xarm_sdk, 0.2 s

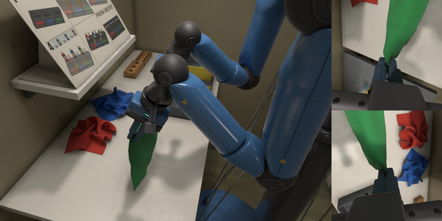R 397 -29 251, 40 0 -92, 92 1 40, 4. L 396 185 251, 41 0 -91, -91 0 -41, 8. Base. Camera 213 625 704, 17 -77 -62, -97 -24 3
right.set_servo_cartesian([397.1, -29.3, 251.3, 156.2, 0.1, 90.5])
right.set_gripper_position(33)
left.set_servo_cartesian([395.6, 185.3, 251.4, -156.0, -0.2, -89.9])
left.set_gripper_position(73)
base.move(0.0, 0.0, 0.0)

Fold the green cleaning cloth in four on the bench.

right.set_servo_cartesian([396.7, -29.6, 257.7, 155.3, 0.1, 89.7])
right.set_gripper_position(0)
left.set_servo_cartesian([396.8, 184.4, 258.1, -155.0, 0.0, -90.3])
left.set_gripper_position(42)
base.move(0.0, 0.1, 0.0)
